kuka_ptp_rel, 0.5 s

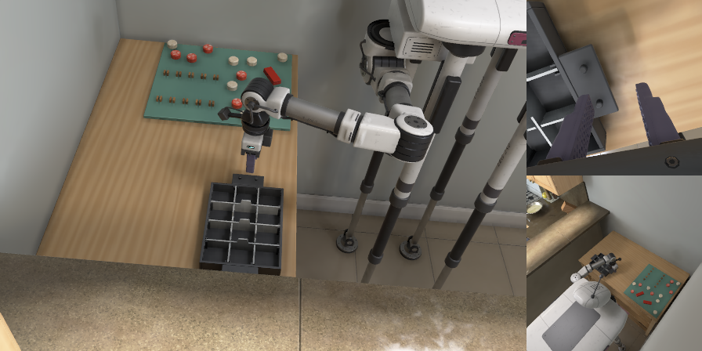R joints -97 99 84 116 79 91 -13, 583 265 80, 0 1 -100, -13 -99 -1, 41. Torso joints 598. Base. Camera 602 1287 1140, -4 -68 -74, -100 -3 8

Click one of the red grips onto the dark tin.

PTP_REL {A1 7.36, A2 0.99, A3 -2.04, A4 12.18, A5 -2.34, A6 -1.49, A7 -12.72}
